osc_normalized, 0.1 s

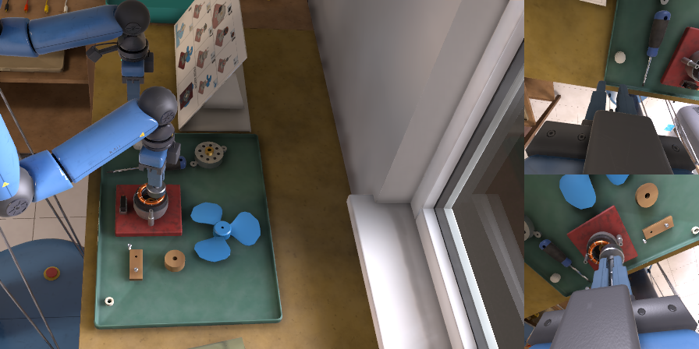R 381 -31 175, 0 -1 -100, -31 -95 0, 9. L 330 228 177, 0 0 -100, 0 -100 0, 19. Base. Camera 353 -1001 1399, 16 62 -77, 99 -10 13

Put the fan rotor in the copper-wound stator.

[-0.020, 0.053, -0.021, -0.002, -0.002, 0.046, 1.00, 0.000, 0.000, 0.000, 0.000, 0.000, 0.000, 0.59, 0.000, 0.000, 0.000]
